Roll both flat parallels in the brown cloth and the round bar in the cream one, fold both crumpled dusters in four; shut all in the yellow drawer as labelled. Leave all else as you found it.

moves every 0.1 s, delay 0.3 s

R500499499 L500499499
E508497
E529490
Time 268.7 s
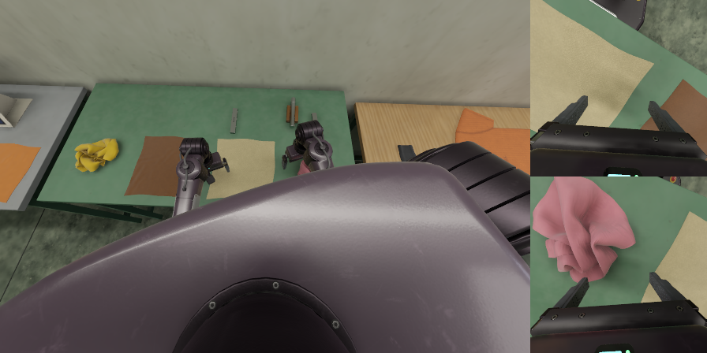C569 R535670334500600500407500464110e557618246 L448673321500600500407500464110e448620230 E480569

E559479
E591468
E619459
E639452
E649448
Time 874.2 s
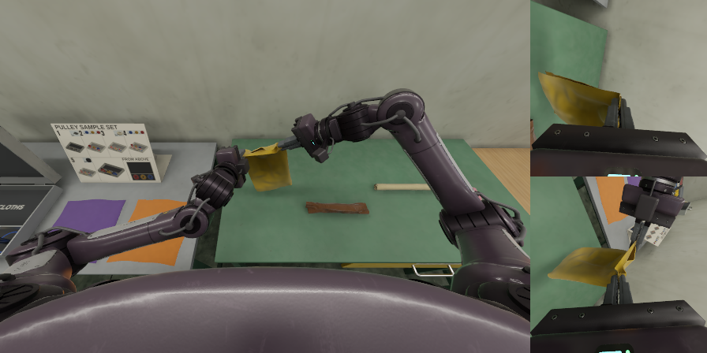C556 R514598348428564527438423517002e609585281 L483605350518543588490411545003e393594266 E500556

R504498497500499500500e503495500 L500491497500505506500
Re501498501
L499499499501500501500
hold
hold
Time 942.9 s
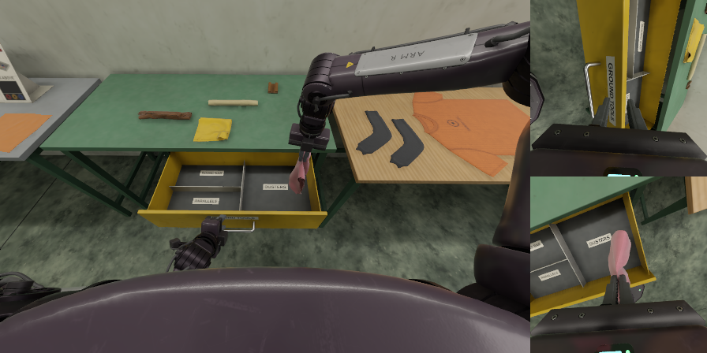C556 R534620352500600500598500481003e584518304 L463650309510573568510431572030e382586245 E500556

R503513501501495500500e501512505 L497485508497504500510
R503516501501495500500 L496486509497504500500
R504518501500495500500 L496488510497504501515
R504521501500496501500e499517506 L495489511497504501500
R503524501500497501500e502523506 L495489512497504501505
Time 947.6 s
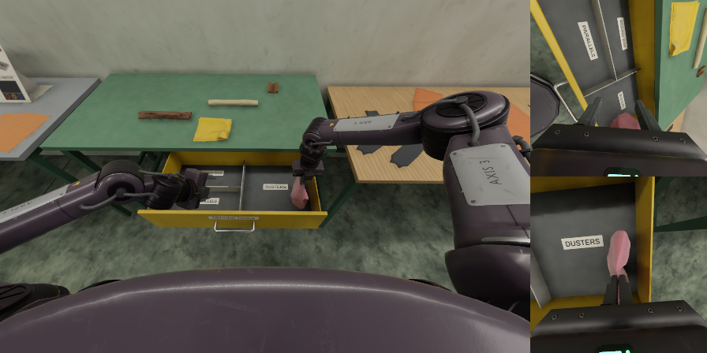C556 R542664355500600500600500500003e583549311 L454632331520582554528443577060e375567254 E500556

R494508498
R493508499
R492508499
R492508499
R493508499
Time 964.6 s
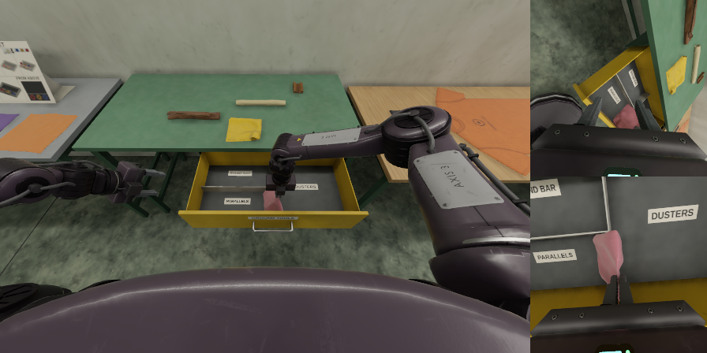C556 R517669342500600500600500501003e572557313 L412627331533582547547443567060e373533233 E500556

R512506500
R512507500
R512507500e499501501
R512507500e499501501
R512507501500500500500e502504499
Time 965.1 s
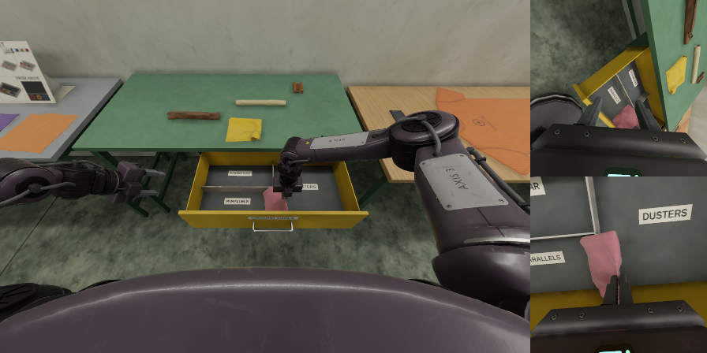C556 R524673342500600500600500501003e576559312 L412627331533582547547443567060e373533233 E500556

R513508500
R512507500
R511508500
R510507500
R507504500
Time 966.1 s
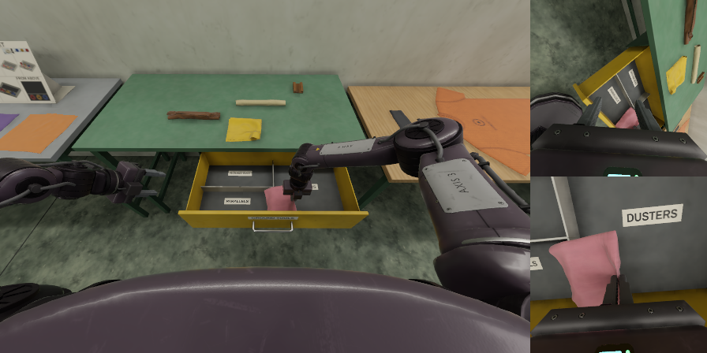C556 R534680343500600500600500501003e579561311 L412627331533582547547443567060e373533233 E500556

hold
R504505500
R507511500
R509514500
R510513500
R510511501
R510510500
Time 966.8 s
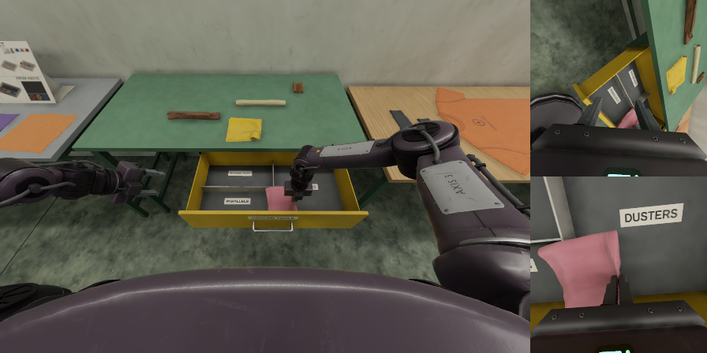C556 R537685344500600500600500501003e579563310 L412627331533582547547443567060e373533233 E500556

R509509500e503511496
R510508500e504512496
R511507500
R511506501
R511505501
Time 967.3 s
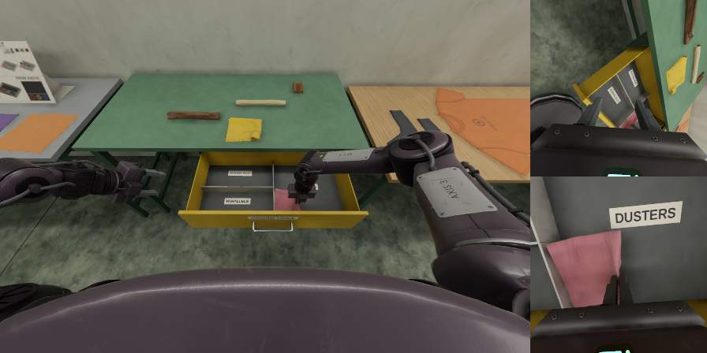C556 R541690345500600500600500501003e581568309 L412627331533582547547443567060e373533233 E500556

R511504500
R511504500
R511504500
R512503501
R512502501
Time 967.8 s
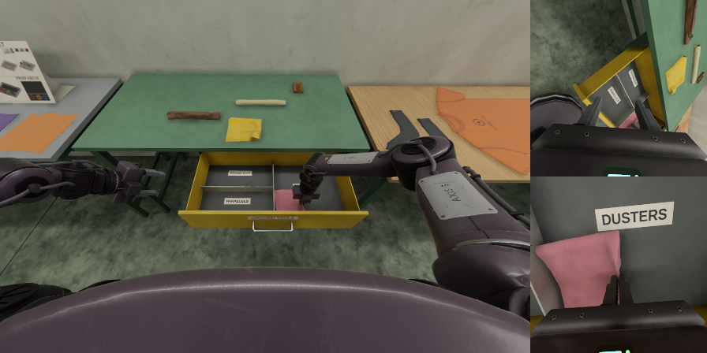C556 R547693345500600500600500501003e583570308 L412627331533582547547443567060e373533233 E500556

R512502500
R513501499
R513500499e507504495
R513500499e508505494
R514501498
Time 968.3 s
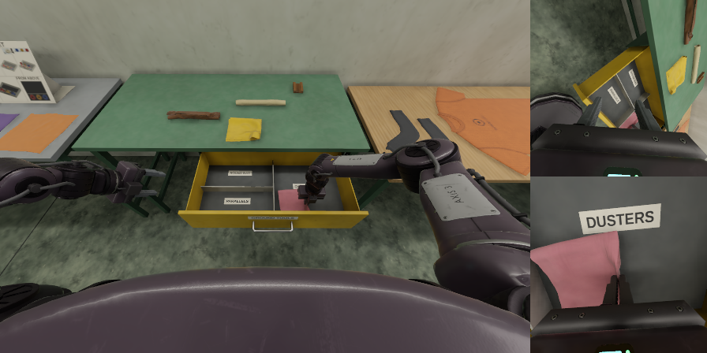C556 R554695346500600500600500501003e585570307 L412627331533582547547443567060e373533233 E500556

R515500499
R515499500
R515499500
R516500499
R515500499
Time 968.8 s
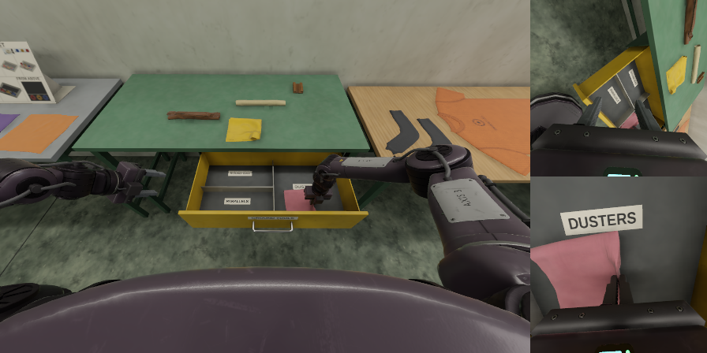C556 R561695346500600500600500501003e590571304 L412627331533582547547443567060e373534233 E500556

R509500499
hold
hold
hold
R501499499
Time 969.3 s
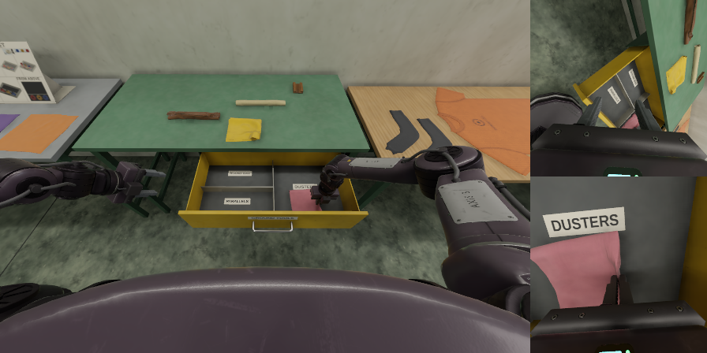C556 R566696346500600500600500501003e593570303 L412627331533582547547443567060e373534233 E500556

R503500499500500499500
R507500499500500497500
R510501499500500496500
R511501499500500495500
R510501498500499495500
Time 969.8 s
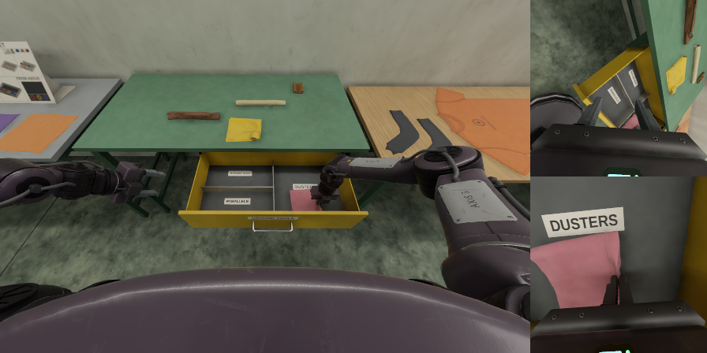C556 R568696346503600500600497500004e592570303 L412627331533582547547443567060e373534233 E500556

R510501499500499495500
R511501499500500495500e496506500
R511501499500500495500e498507498
R511502498500500495500e497507499
R510502499500500495500e496506499
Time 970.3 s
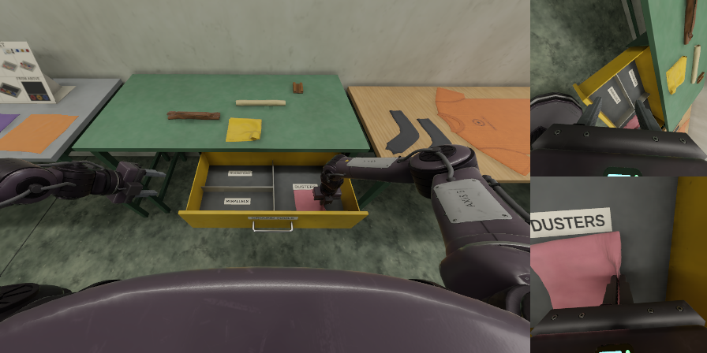C556 R573696346512599500599488501004e591571304 L412627331533582547547443567060e373534233 E500556

R510501499501500495500e496506501
R510502499500500495500e495506500
R510502498500500495500e495507500
R510502498500500495500
R511502499500500495500
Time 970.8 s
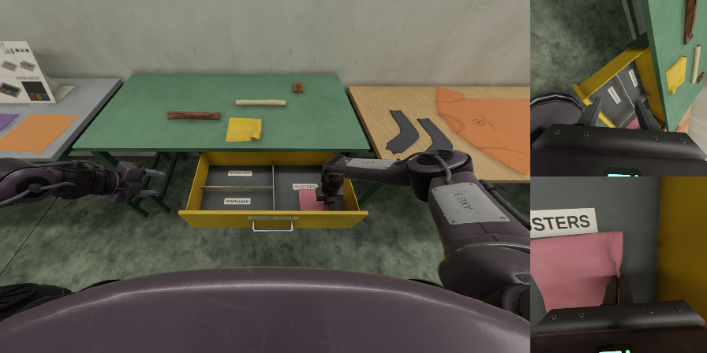C556 R578697346520598500598480501004e590574303 L412627331533582547547443567060e373533233 E500556

R511502499500500495500
R509502498500500496500
hold
hold
hold
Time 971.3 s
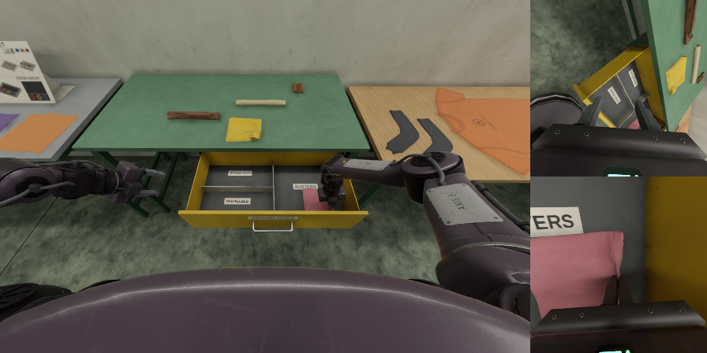C556 R583697346529596500596471501003e589575303 L412627331533582547547443567060e373534233 E500556

hold
hold
hold
R501502499500500500510
R501502499500500500505
R501502498500500500509
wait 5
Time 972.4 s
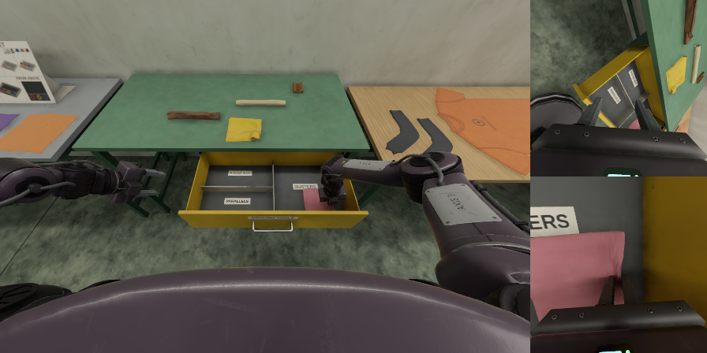C556 R583697346529596500596471500008e588575303 L412627331533582547547443567060e373534233 E500556

R499502499500500501506
hold
R499503498500499500506
hold
R499503498500500501507
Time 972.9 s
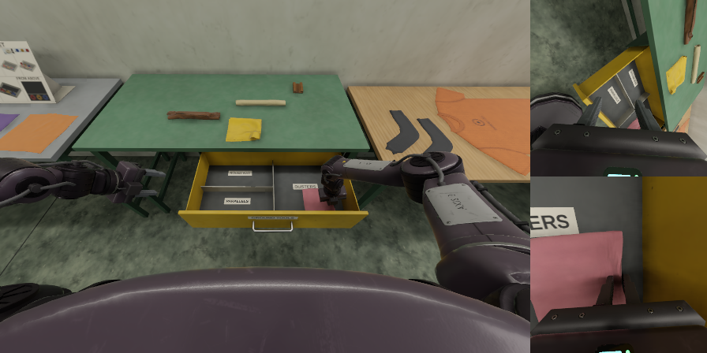C556 R583697347529596500596471500018e589575304 L412627331533582547547443567060e373534233 E500556

hold
R500504498
hold
hold
R500500498
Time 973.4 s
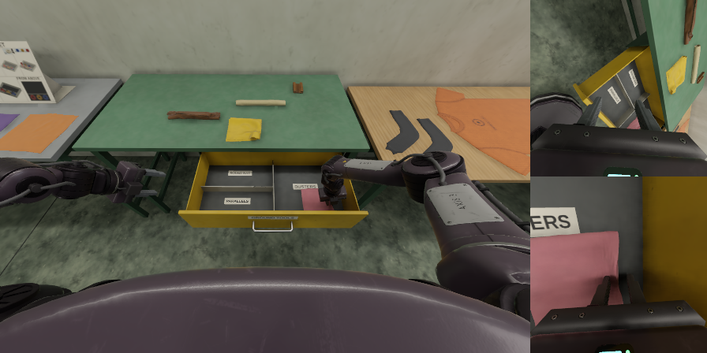C556 R583696347529596501596471501030e589575304 L412627331533582547547443567060e373534233 E500556

R499496498
R499492499
R499487499500500500503
R498484499
R496483499500500501507
R493481498500500502500
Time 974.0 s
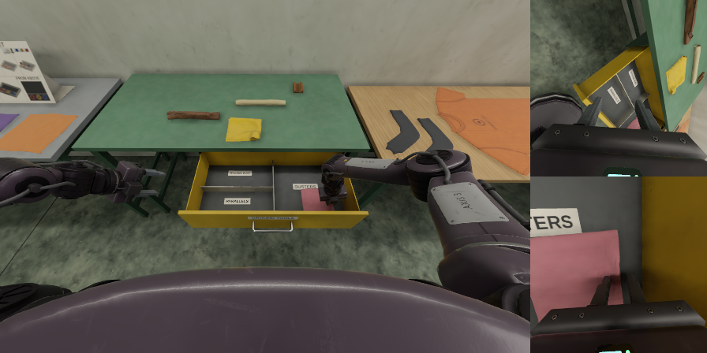C556 R582692346529596500596471501030e591572303 L412627331533582547547443567060e373533233 E500556

R490478498500500504510
R488476498500500505500
R485474498500500506503
R482471497499500507500
R481469497499500507504
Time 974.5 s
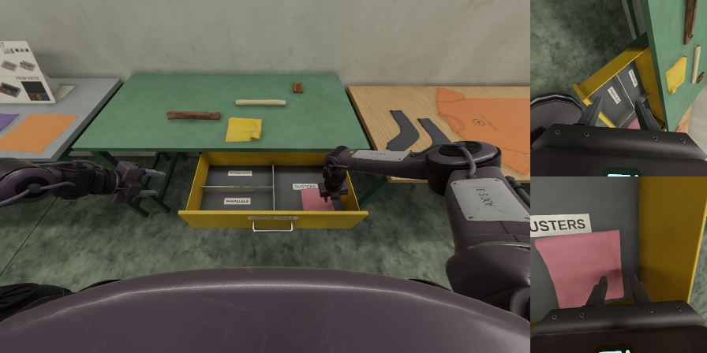C556 R578682346524597501597476501040e597565302 L412627331533582547547443567060e373533233 E500556

R478467498500500508500
R476465497500500509503
R475462496500500510500e510481495
R475463497500501510500e508484495
R484477498499500506500
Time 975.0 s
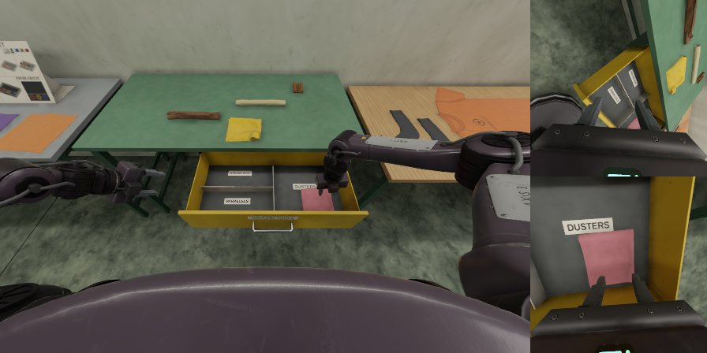C556 R566664344509600500600491501050e604557299 L412627331533582547547443567060e373533233 E500556

R495493498499500502500
hold
hold
R498495499500507500500 L507499501497497501500
R493491497500515500497 L514498502495495502500
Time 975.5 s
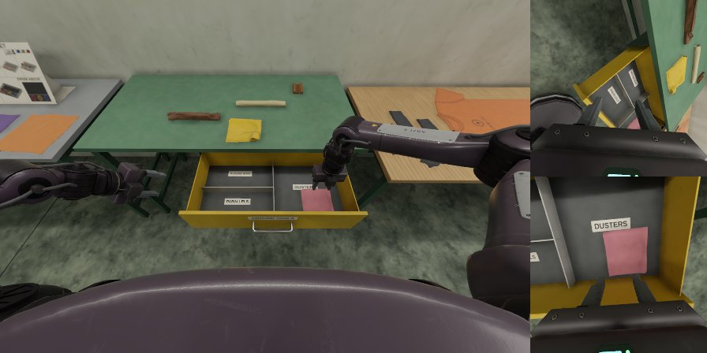C556 R558655344500600500600500501050e606553298 L412628331533582547547443567060e373534233 E500556

R491490497500517500500 L516498503494494502500
R492489497500517500500 L515499504494493502500
R492489497500517500500 L515499504494494503500
R491489498500517500500 L516498504493494503500
R492490497500517500500 L515498503493493502500
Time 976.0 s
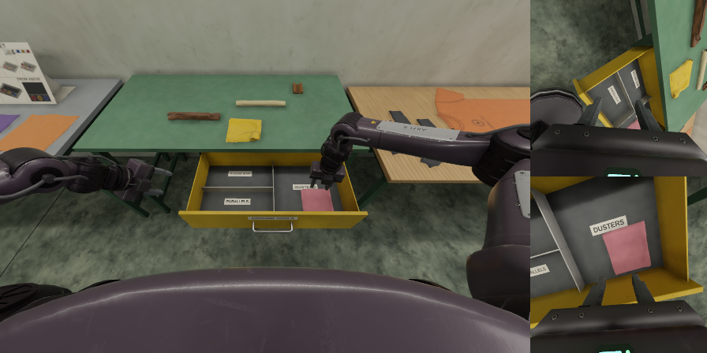C556 R554650343500600500596500473047e606553298 L419628333526587542541451577060e371542238 E500556

R492490497500517500496 L515498503494494502500
R492490497500516500500e495493505 L516498503494494502500
R492489497500516500500e494486506 L516499504494494502500e511535532
R492488498500517500500e494486505 L515498504493494503500e512524534
R491488498500517501500e493486505 L516498503493494503500e513515534
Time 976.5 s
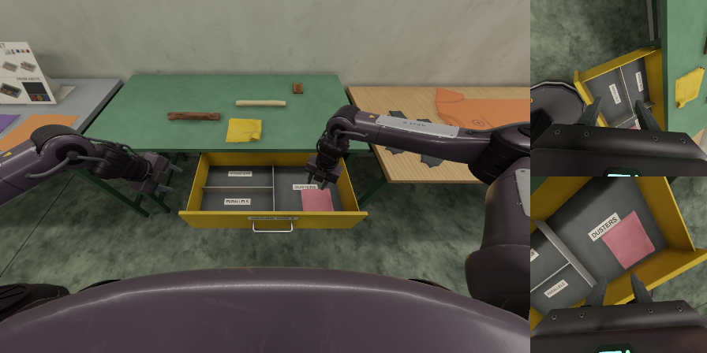C556 R549643342500600500583500444043e604549299 L427625336518593533533463587060e373557250 E500556

R492490497500517500500e493488505 L516499503494494502500e513507533
R492489497500517500496e492487505 L517498503494494502500e511492533
R491489496500517500500e492487505 L516498503494494503500e511481534
R492489497500517500495e493489504 L515498503494494503500e512478532
R492490497500517500500e493491504 L515497503493494502500e514479531
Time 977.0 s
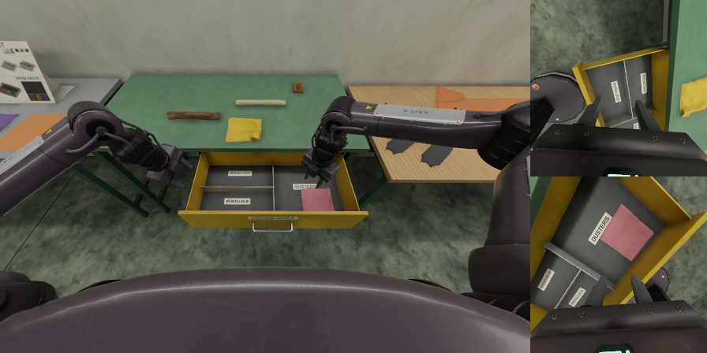C556 R544638341500600500560500420043e601543301 L436626338511597523524475594060e378563267 E500556

R491490497500517500500e493492504 L515497503493493502500e515481529
R492489497500517500500e493493503 L515498503494493502500e518481527
R492488497500517500497e493491503 L516498503494494502500e519482526
R491489497500516500500e492488503 L516497503494494502500e521483526
R491489497500516500500e491488503 L516498502494494502500e522484524
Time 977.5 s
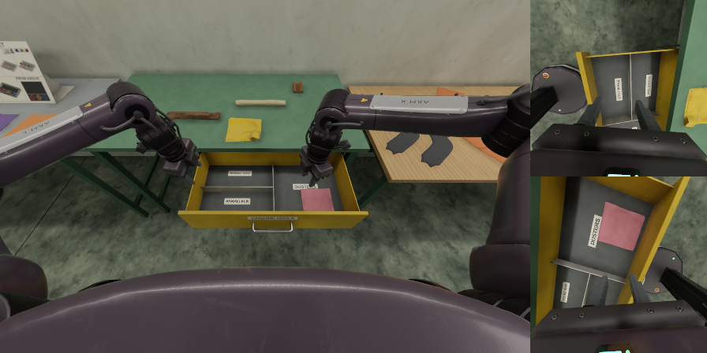C556 R539632340500600500530500405035e598537302 L444625340505599511512488599060e386552283 E500556

R492490497500517500500e492491503 L515498502494494502500e524485522
R492490497500516500500e493492502 L514497503494494502500e523487521
R495493498500510500500e495495502 L509498502e516492512
Re496499502 L503499499499499501500
hold
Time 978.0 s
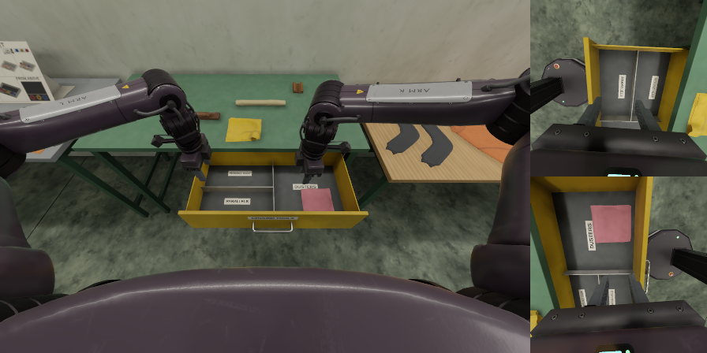C556 R535627339500600500502500400035e594531303 L451624342500600501502499600060e397543294 E500556

hold
hold
hold
B501501500
B505503500
B511506500
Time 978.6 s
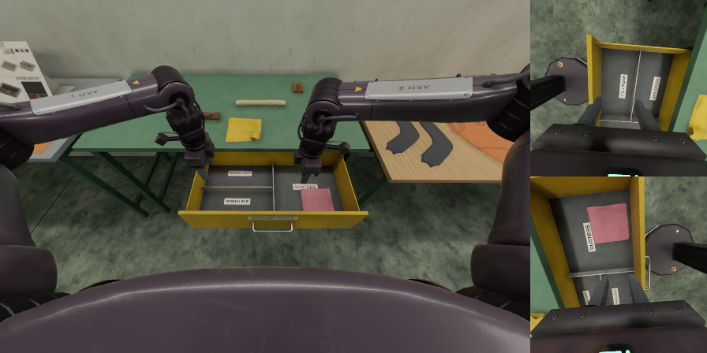C556 R534627339500600500499500400035e594531303 L452624343499600500501500600060e398542295 E500556

B517509500
B522512500
B527515501
B532518501
B536520500
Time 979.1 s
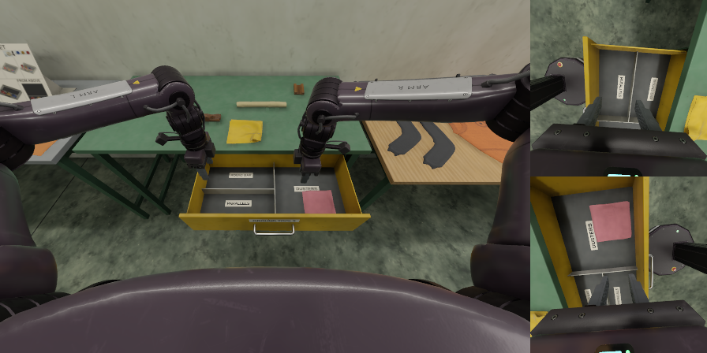C556 R534627339500600500499500400035e593531304 L451624343499600500501500600060e398542296 E500556

B539521500
B541523500
B544525500
L500499499 B546525500
B547526501
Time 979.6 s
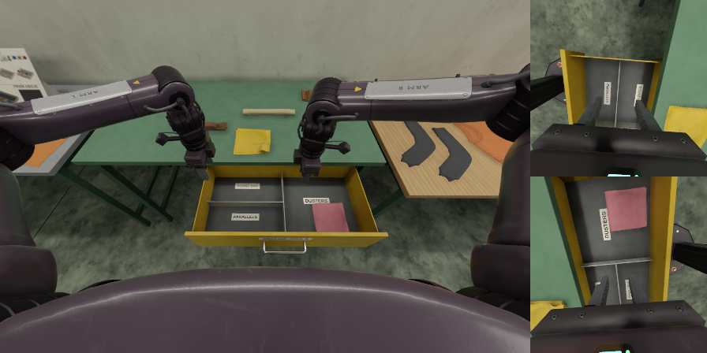C556 R534627339500600500499500400035e594531304 L451624343499600500501500600060e398542296 E500556

B547526501
B547526500
B546525500
B544524500
B541523501
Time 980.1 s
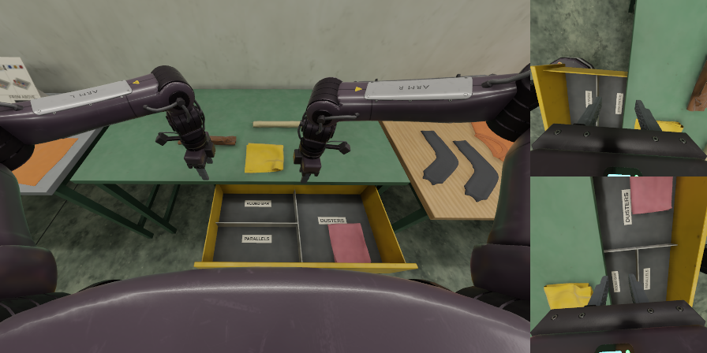C556 R534627339500600500499500400035e594531303 L452624343500600500501500600060e398542295 E500556

B538522501
B535519500
B531517500
B526514500
B521512500
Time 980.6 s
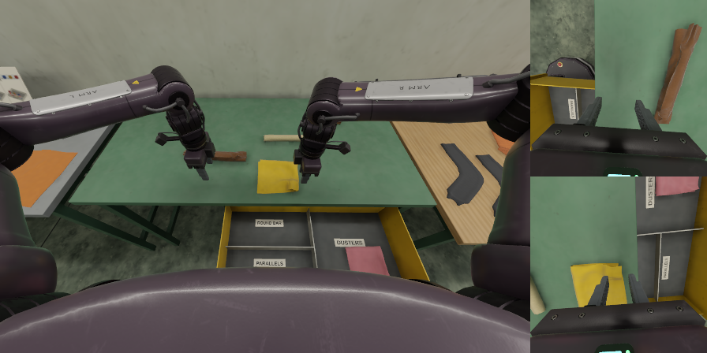C556 R534627338500600500499500400035e593531305 L452624342500600500501500600060e397542297 E500556

B515509500
B510505500
B504502500
hold
hold
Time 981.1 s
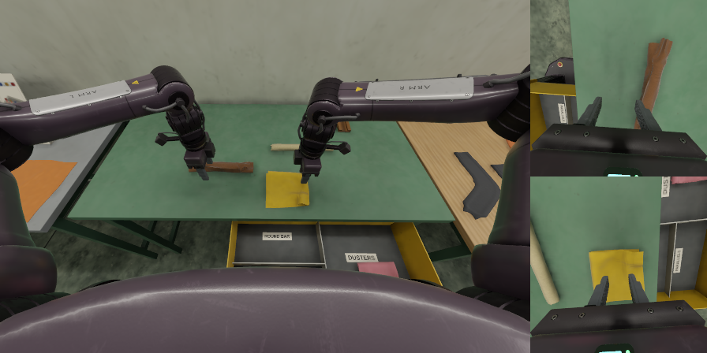C556 R535627338500600500499500400035e595531303 L452624342500600500501500600060e398542294 E500556

hold
hold
hold
hold
hold
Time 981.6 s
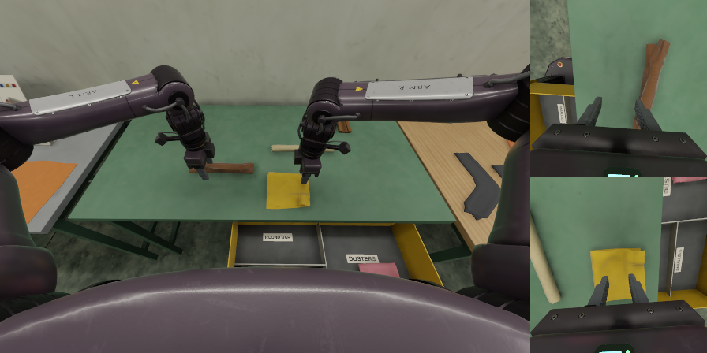C556 R534627339500600500499500400035e594531304 L452624343500600500501500600060e398542296 E500556

hold
R494508508498502500500
R487517519497503500500
R485520521496503500500
R487518519496503501503
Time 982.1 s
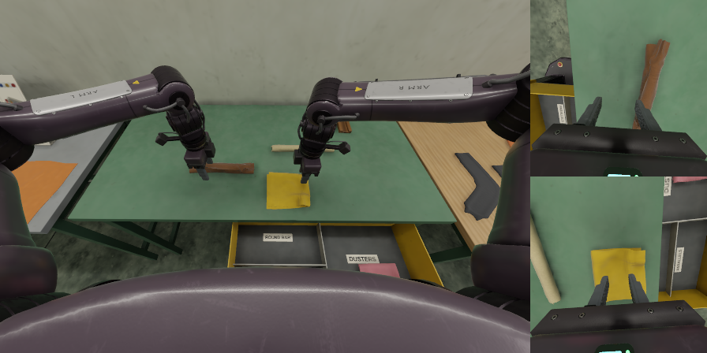C556 R534627339500600500499500400035e592532305 L452624343500600500501500600060e398542296 E500556

R489516516497503501500
R491514513498502500500
R493513509499501500500
R494513506
R496511504500501500500
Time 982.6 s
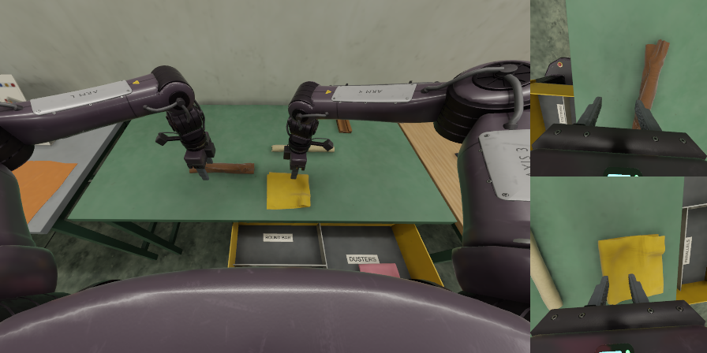C556 R527637350500600492493492401038e578539311 L452624342500600500501500600060e398542295 E500556

R498510502
R499509502
R499509501
R499508500
R500506500
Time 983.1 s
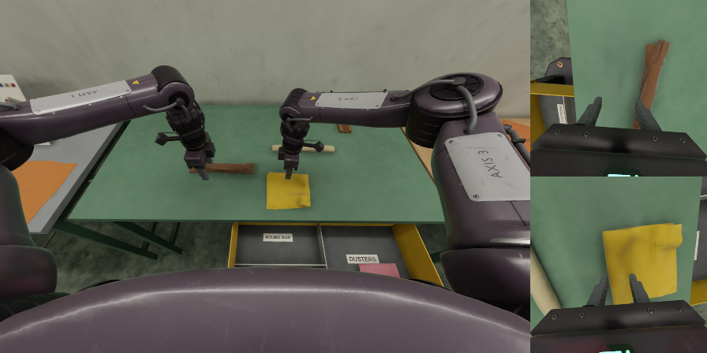C556 R524645354500600491491491401038e573544313 L452624342500600500501500600060e398542295 E500556

hold
hold
hold
hold
hold
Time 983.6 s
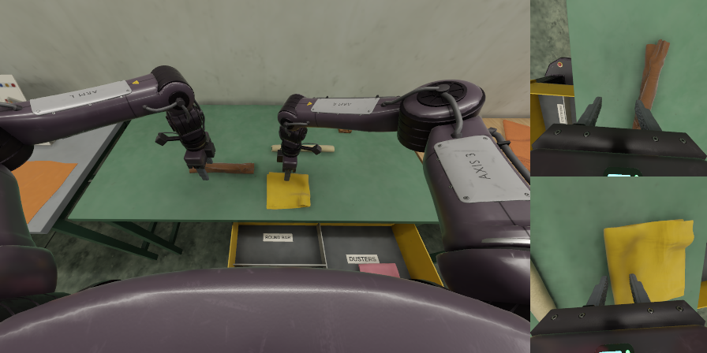C556 R523648354500600491492491401038e572545313 L452624342500600500501500600060e398542295 E500556

R500499498
R500499497
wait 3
R501502499
R501504499
R501504499
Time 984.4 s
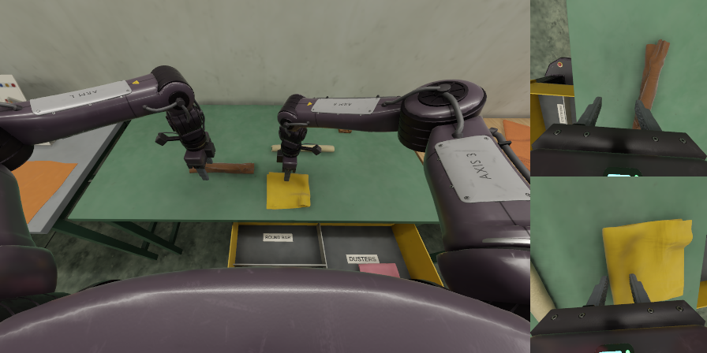C556 R523648354500600491491491401038e572545313 L452624342500600500501500600060e398542295 E500556

R501503499
R501503499
R501504500
R501504500
R501503499
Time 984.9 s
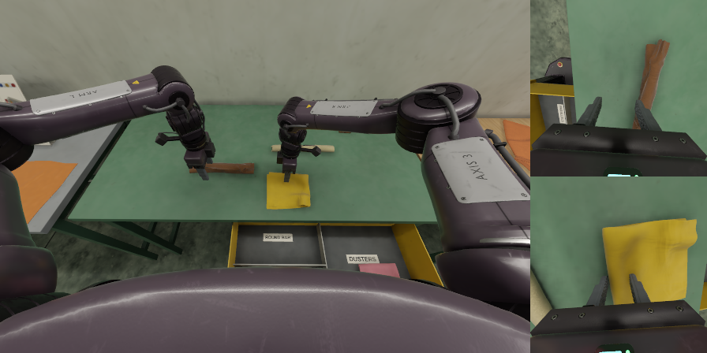C556 R523650354500600491492491401038e572547313 L452624342500600500501500600060e398542295 E500556

R500502499
hold
hold
hold
hold
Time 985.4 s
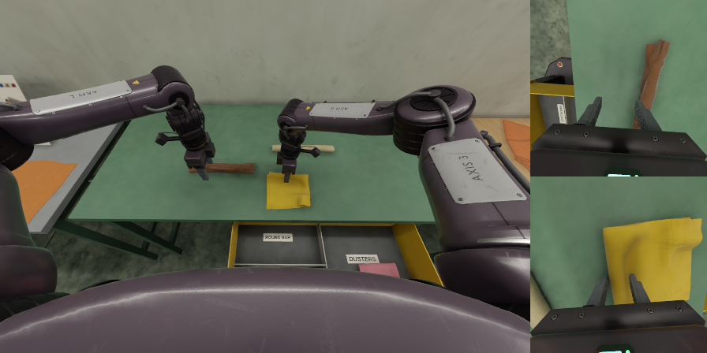C556 R523651354500600491491491401038e571548314 L452624343500600500501500600060e398542296 E500556

R501501497500500501496
R500501496500500501492
R500501495
R500501494500500500487
R500501493
R500501494499500500490
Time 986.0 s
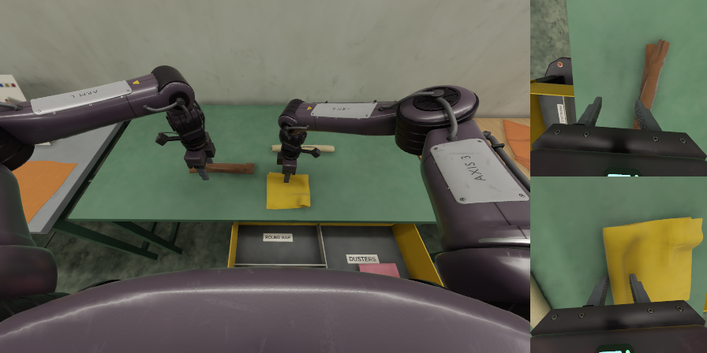C556 R523651354499600492491492401037e572548313 L452624342500600500501500600060e398542295 E500556

R501501495
R501501495499500500496e497499502
hold
R501501496500500500495
R501501495
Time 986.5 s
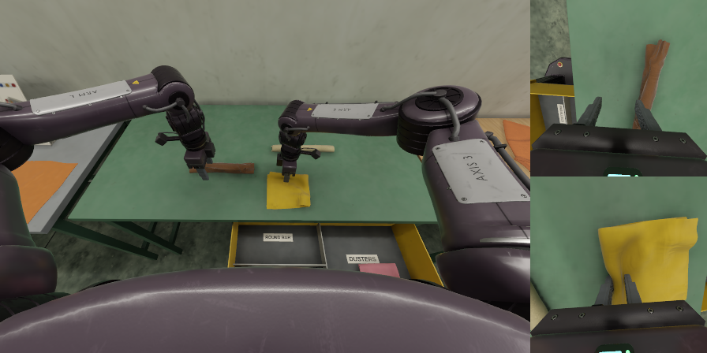C556 R523651352499600491491491401017e573547313 L452624343500600500501500600060e398542295 E500556

hold
hold
R502502497500500500496
R501502496
hold
R502502496
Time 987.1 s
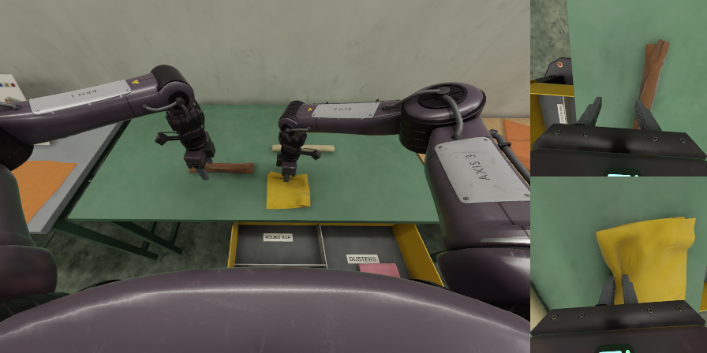C556 R523651352499600492491492401012e573546313 L452624342500600500501500600060e398542295 E500556

R502502496499500500494
hold
R501502496499499500503
hold
hold
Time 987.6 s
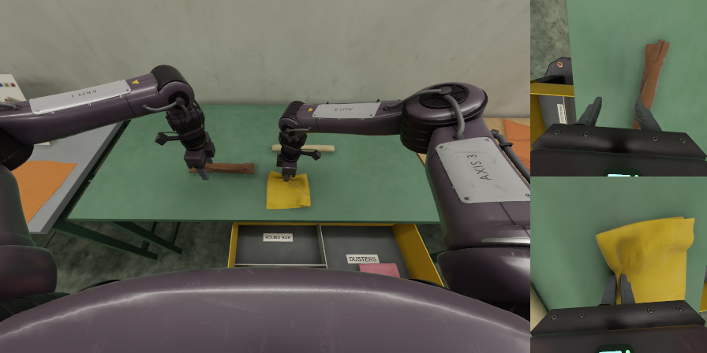C556 R523651351499600492491492401004e573546313 L452624343500600500501500600060e398542295 E500556

hold
R501499499500500500500
hold
hold
hold
hold
